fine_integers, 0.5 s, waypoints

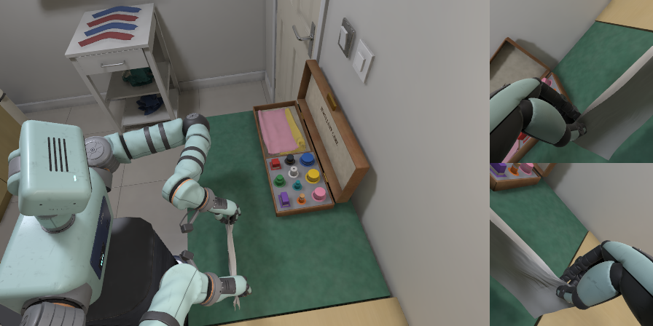R 485 -175 138, 0 0 -100, 100 0 0, 0, tips 13 31 104, 18 43 105, 4 45 105. L 486 17 138, 0 0 -100, -100 0 0, 1, tips 13 -31 104, 17 -43 105, 4 -45 105. Base. Camera 533 -344 883, 3 60 -80, 99 -13 -7
48476,-17533,13796,-22205,-22188,-29,30,1327,3131,10351,1839,4340,10484,354,4502,10461,48573,1712,13768,22184,-22243,45,71,1309,-3062,10352,1718,-4329,10487,381,-4457,10493,0,0,0

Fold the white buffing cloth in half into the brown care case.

50246,-17598,17526,-22220,-22187,-30,0,1420,4235,9948,1729,3594,10174,387,4144,10301,50286,1725,17459,22181,-22246,49,0,1411,-4066,9994,1656,-3573,10156,330,-4076,10303,0,-8,-2
